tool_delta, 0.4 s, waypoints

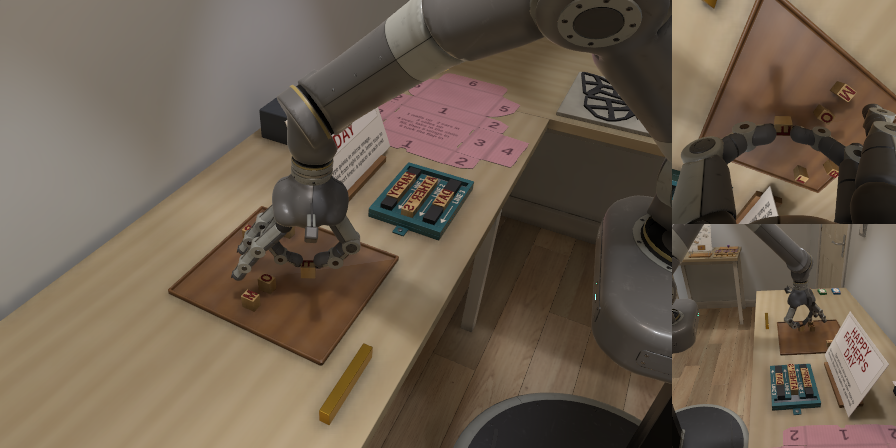R -44 640 692, -6 100 0, -100 -6 1, 17, tips 0 -22 158, 30 108 170, 0 18 160, -30 107 170. Camera 697, 0 63 78, 100 0 0

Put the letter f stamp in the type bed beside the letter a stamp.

R467461461497500507485t500502499i500499501m500497498r500499501
